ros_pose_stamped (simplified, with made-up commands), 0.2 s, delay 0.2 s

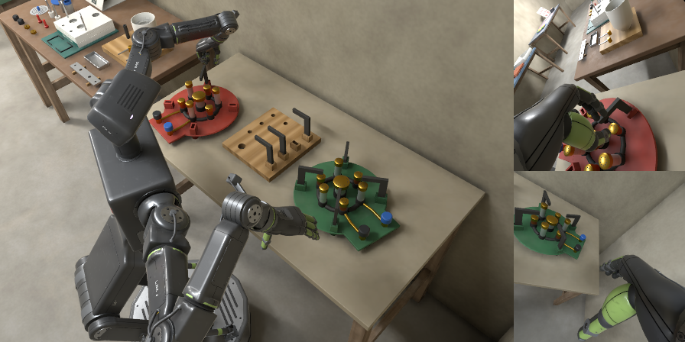R 297 -359 1155, 1 0 -100, 100 -1 1, 96, tips 15 -12 123, 21 106 124, 4 106 125, -13 107 122, -28 104 102. L 427 576 1024, 1 0 -100, 70 -72 1, 20, tips 15 -29 125, 24 -64 125, 6 -64 125, -10 -40 66, -22 -39 60. Base. Camera 42 -886 2082, 22 61 -76, 91 -41 -6
right_pose: {position: {x: 0.2973, y: -0.3591, z: 1.1545}, orientation: {x: 0.711, y: 0.704, z: 0.003, w: 0.000}}
right_gripper: {position: 0.0960}
right_thumb: {thumb_x: 0.0149, thumb_y: -0.0120, thumb_z: 0.1231}
right_index: {index_x: 0.0211, index_y: 0.1057, index_z: 0.1242}
right_middle: {middle_x: 0.0040, middle_y: 0.1063, middle_z: 0.1253}
right_ring: {ring_x: -0.0125, ring_y: 0.1067, ring_z: 0.1216}
right_little: {little_x: -0.0281, little_y: 0.1044, little_z: 0.1022}
left_pose: {position: {x: 0.4270, y: 0.5758, z: 1.0244}, orientation: {x: 0.927, y: 0.375, z: 0.006, w: 0.001}}
left_gripper: {position: 0.0201}
left_thumb: {thumb_x: 0.0153, thumb_y: -0.0290, thumb_z: 0.1246}
left_index: {index_x: 0.0240, index_y: -0.0641, index_z: 0.1255}
left_middle: {middle_x: 0.0063, middle_y: -0.0641, middle_z: 0.1253}
left_ring: {ring_x: -0.0099, ring_y: -0.0401, ring_z: 0.0662}
left_little: {little_x: -0.0216, little_y: -0.0388, little_z: 0.0595}
base: {forward: 0.0000, left: 0.0000, turn_left: 0.000}

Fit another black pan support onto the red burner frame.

right_pose: {position: {x: 0.2976, y: -0.3598, z: 1.1542}, orientation: {x: 0.711, y: 0.704, z: 0.003, w: 0.000}}
left_pose: {position: {x: 0.4853, y: 0.4713, z: 1.0293}, orientation: {x: 0.993, y: 0.120, z: 0.006, w: 0.000}}
left_gripper: {position: 0.0202}
left_thumb: {thumb_x: 0.0153, thumb_y: -0.0286, thumb_z: 0.1245}
left_index: {index_x: 0.0240, index_y: -0.0640, index_z: 0.1255}
left_middle: {middle_x: 0.0063, middle_y: -0.0640, middle_z: 0.1253}
left_ring: {ring_x: -0.0099, ring_y: -0.0402, ring_z: 0.0655}
left_little: {little_x: -0.0213, little_y: -0.0386, little_z: 0.0596}
base: {forward: -0.0002, left: 0.0000, turn_left: 0.000}
